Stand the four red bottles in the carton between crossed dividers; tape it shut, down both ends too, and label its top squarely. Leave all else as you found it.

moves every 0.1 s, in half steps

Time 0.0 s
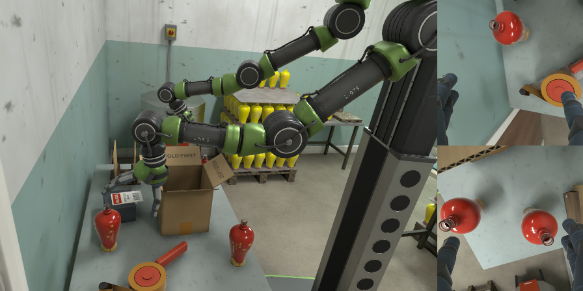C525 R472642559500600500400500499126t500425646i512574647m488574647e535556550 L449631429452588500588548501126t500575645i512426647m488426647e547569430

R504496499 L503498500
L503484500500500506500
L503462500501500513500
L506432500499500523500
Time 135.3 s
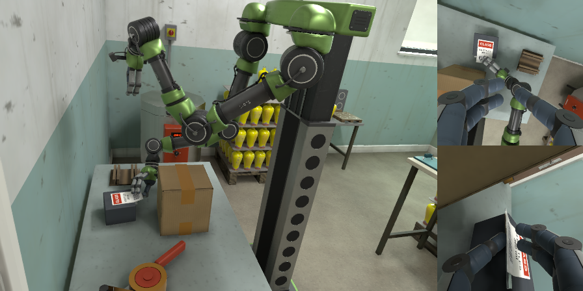C525 R436677504481519404468406487007t500490645i512515646m488515646e520626581 L426576517484598509457485589012t500514645i512485646m488485646e492595489

R503494500t500505500i500496500m500496500 L532528428505508512500t500497499i500502499m500502499
R501478501i500496500m500496500 L535536434504508510500t500503501i500500501m500500501
R501456501i500496500m500496500 L537542437502508509500m500500501
R500438500t500502499i500496500m500496500 L541546441501510507500
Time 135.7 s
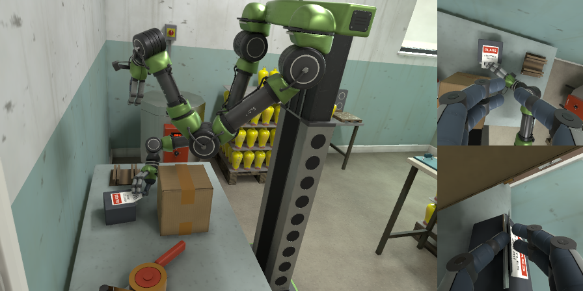C525 R436674505481520404468406487002t500491647i512510646m488510646e521626581 L431581506478597513462480590012t500514645i512485647m488486647e499602481

R501428499i500501500m500496500 L544548444501508507500
R505426493i500501500m500496500 L548548446500508508500
R507422483499502501500t500503499i500499500m500500499 L551546449500508508500
R512410462498504504500t500506498i500496499m500498499 L553546452500510508500
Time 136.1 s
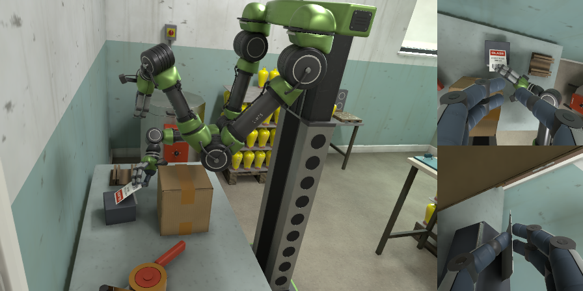C525 R436663504481520404468406487000t500493646i512510647m488507646e523626582 L438589497474596514468478592013t500515646i512485647m488485647e508610476

R519398443497506506500t500509496i500493498m500496498 L553546455501510507500
R526388431498506507500i500493497m500494497 L555550459501508507500
R536384427498506507500t500509496m500493497 L554554465501508507500
R556388436497506508500 L554560473501506507500
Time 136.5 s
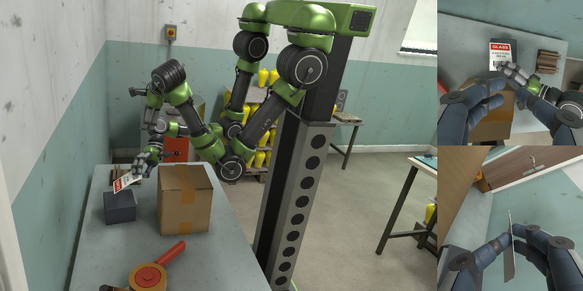C525 R439646494477518405471405489000t500495645i512509646m488508646e525627581 L447597490471594516474476593013t500515646i512485647m488485647e520617472

R579396453495506507500 L552564477501506507500
R606414477495506507500t500508496 L551566481501504510500
R625434501495508507500 L551566481502504511500
R635458524497508508500 L549564483502504511500
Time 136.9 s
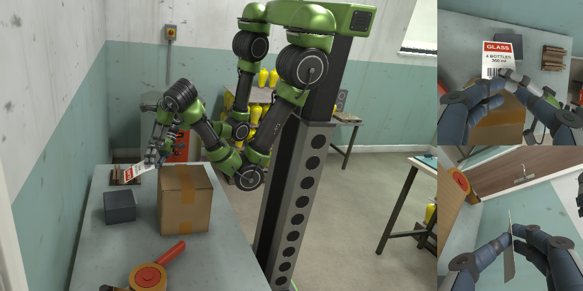C525 R454631488472516405474404491000t500495645i512509646m488508646e535627585 L455608486466592518478474594013t500515646i512485647m488485647e536623473

R635476540497508508500 L546560483504504510500
R632490548497506508500 L540554485502502509500
R623498550495506507500 L535548488504502507500
R604502544497504506500 L529538490503502506500
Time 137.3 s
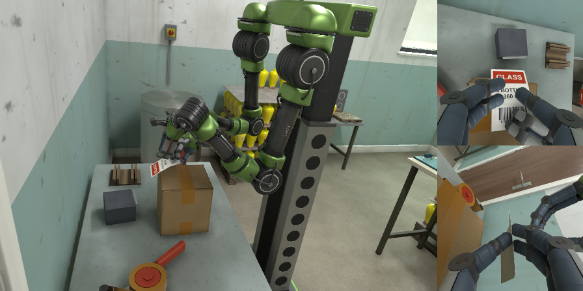C525 R475628495467513407478403494000t500495645i512509646m488508646e553624601 L461617483462590520481471594013t500515646i512485647m488485647e551626475

R580500535 L523528493501502504500
R548500521 L514516495
R525500510499500501500 L506508497
hold
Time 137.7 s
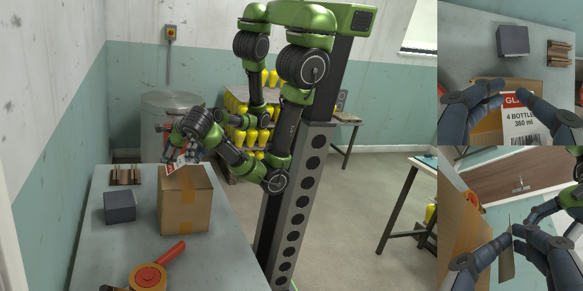C525 R485628500466512407480402495000t500495645i512509646m488508646e560620611 L464621483460589521482470594013t500515646i512485647m488485647e556627477

hold
hold
hold
hold
R501498501
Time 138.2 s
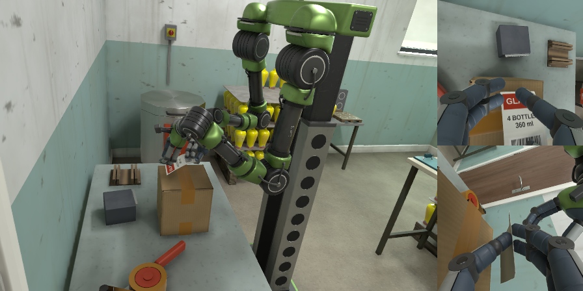C525 R486628500466512407480402495000t500495645i512509646m488508646e560620611 L464621482460589521482470594013t500515646i512485647m488485647e556627477

L503498503
R503500503 L501498504
hold
R501500501
hold
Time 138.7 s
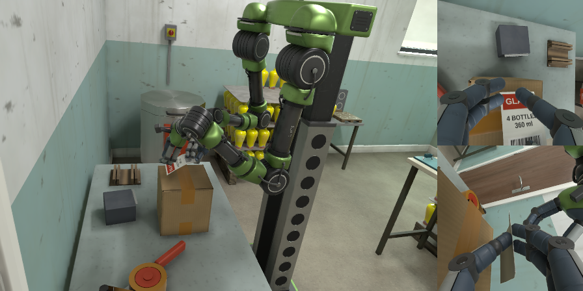C525 R486628500466512407480402495000t500495645i512509646m488508646e561620611 L464621483460589521482470594013t500515646i512485647m488485647e556627477

hold
R506510500
R510522502
R513532502502500496500
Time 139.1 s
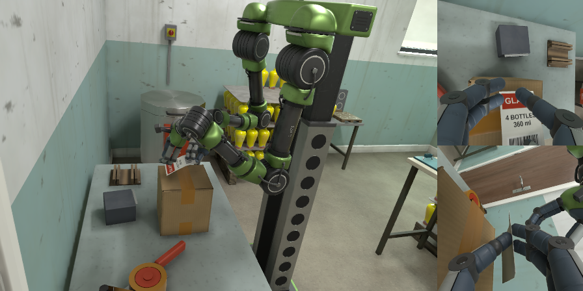C525 R486630500466512407480402495000t500495645i512509646m488508646e561620612 L464621483460589521482470594013t500515646i512485647m488485647e556627477

R514532504503500492500
R514526504505500482500
R517520504508500474500
R517516504509500465500
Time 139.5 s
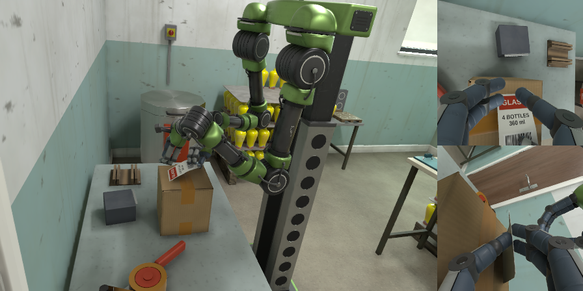C525 R488635500467518407470405492000t500495645i512509646m488508646e561620612 L464621483460589521482470594013t500515646i512485647m488485647e556627477

R517516504511500458500 L503502500
R513516502511500455500 L507510510502502493500
R507516502512500454500 L512522522505502485500
R503516500511500455500 L516538539507504475500
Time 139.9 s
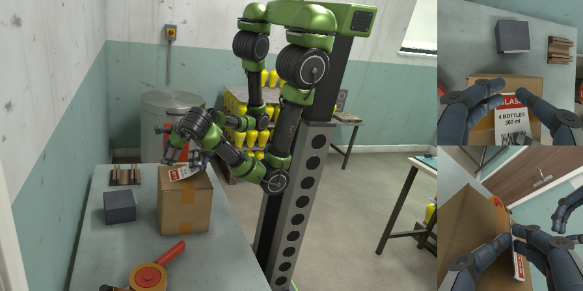C525 R490638501473531409447416487000t500495645i512509646m488508646e559622608 L465623485465591523481469593013t500515646i512485647m488485647e556627477

R497514500511500458500 L520550549509504468500
R497512500509500465500 L523556555509506462500
R497508500507500472500 L524554554509506462500
L520544546507506469500
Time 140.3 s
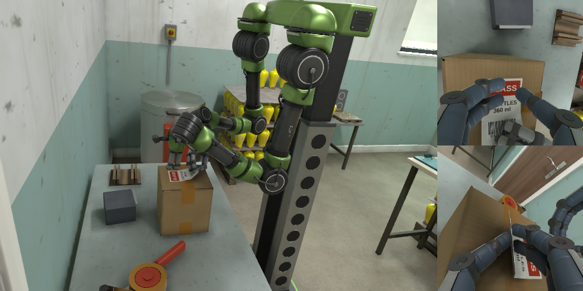C525 R490640501480541411432429483000t500495645i512509646m488508646e554624601 L469632493484595528478469592013t500515646i512485647m488485647e555627477

L517534536505504476500
L512520522
hold
hold
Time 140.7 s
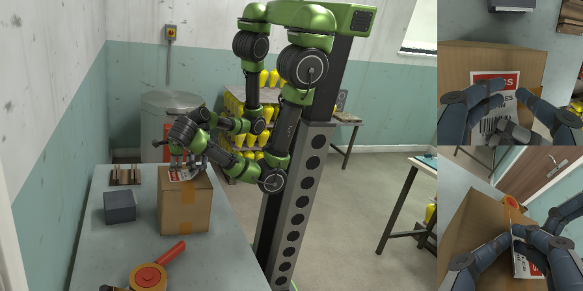C525 R490640501481541411431430482000t500495645i512509646m488508646e553624600 L470636497492595530477469592013t500515646i512485647m488485647e555627477

hold
hold
R501502501502500493500 L500516503
R501502501504500486500 L500532506
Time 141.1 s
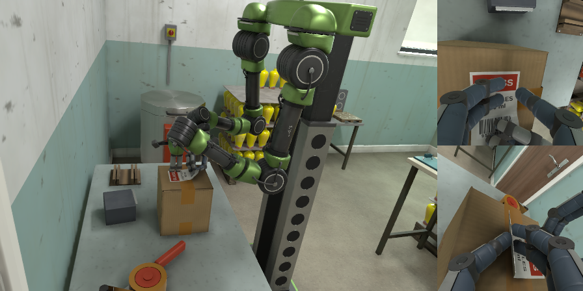C525 R490641501482542411430431482000t500495645i512509646m488508646e553624600 L470637497492595530477469592013t500515646i512485647m488485647e555627477

R500504500505500482500 L501546504
R500504500504500483500t500507497i500493497m500493497 L501544504
L501530501
R501500501500500494500 L504512502
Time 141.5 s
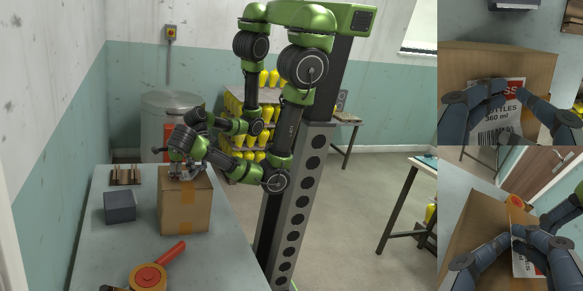C525 R490641501485545412424438481000t500495645i512508646m488508646e551625598 L470643498492595530477469592010t500515646i512489645m488488645e558627478

L511492503
L519476507i500496502m500496502
L533478510i500495502m500495502
R503498500 L543490512i500498501m500498501
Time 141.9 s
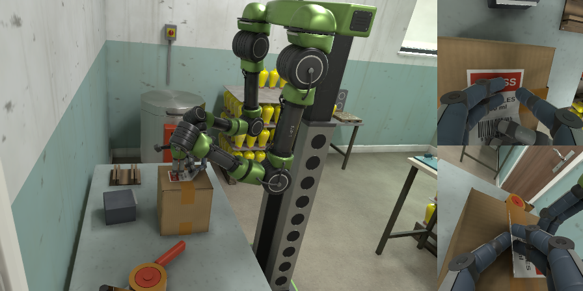C525 R489641501486545412424438481000t500495645i512508646m488508646e551625597 L473640498492595530477469592013t500515646i512485647m488485647e559627478

L539514511
L524526505i500501500m500501500
L510524502i500501499
Lm500499500
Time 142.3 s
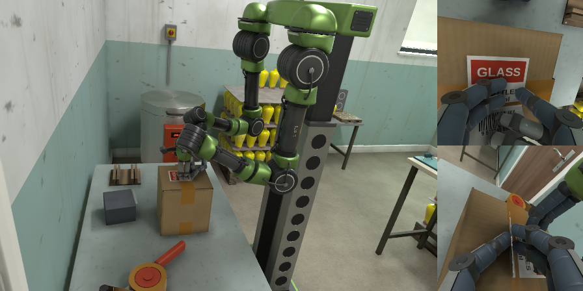C525 R489642501485545412424438481000t500495645i512508646m488507646e551625597 L477643499492595530477469592010t500515646i512488645m488488645e564627479

hold
Li500497502m500496502
Li500496503m500495503
Li500495503m500494503
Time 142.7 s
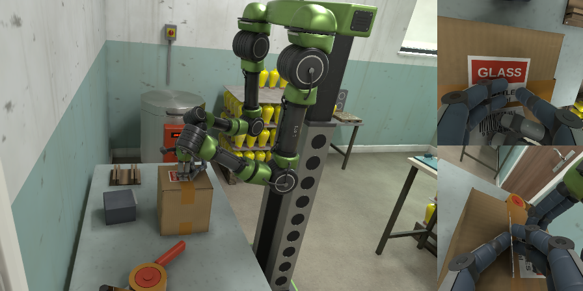C525 R489642501486545412424438481000t500495646i512508646m488507646e551625597 L477643499492595530477469592009t500515646i512489645m488489645e565627479

Rt500504498i500497499m500497499 Li500494503m500493503
Rt500501500i500499500m500499500
Rt500498500i500502500m500502500 Li500493503m500492504
Rt500497500i500503500m500503500 Li500492503m500491504
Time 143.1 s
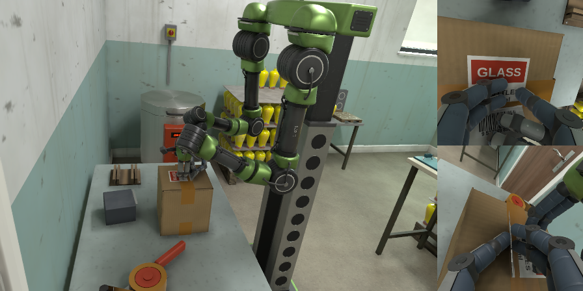C525 R489641501485545412424438481000t500493646i512509646m488508646e551625597 L477643499492595530477469592010t500515646i512488645m488488645e565627479

Rt500496500i500504500m500504500 Lm500491504
Rt500490499i500507500m500507500 Li500492504m500490504
Rt500490499i500505500m500505500 Li500491504
Rt500491499i500502500 Lm500490504
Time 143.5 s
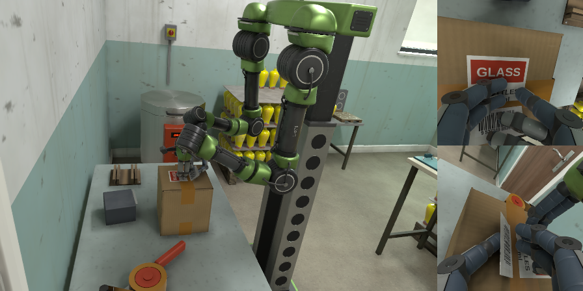C525 R489641501485545412424438481014t500484645i512515646m488514646e551625597 L477642499492595530477469592011t500515646i512488646m488488646e564627479

Rt500494500 Li500491504m500489504
Li500490504
R510494502 Lm500488504
R518488505t500498501 Li500489504
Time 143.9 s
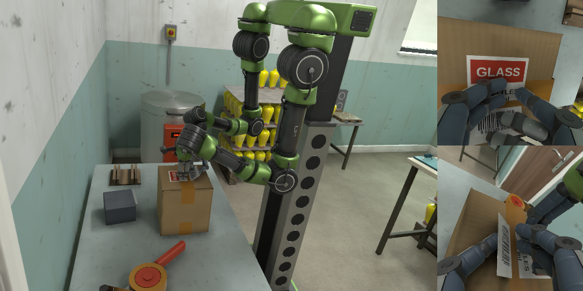C525 R489641501485545412424438481017t500481645i512515646m488515646e551625597 L477642499492595530477469592011t500515646i512487646m488488646e565627479

R528480507 Lm500488504
R535472509 Lm500487504
R543468509t500499500 Li500488504
R548468511 Lm500486504
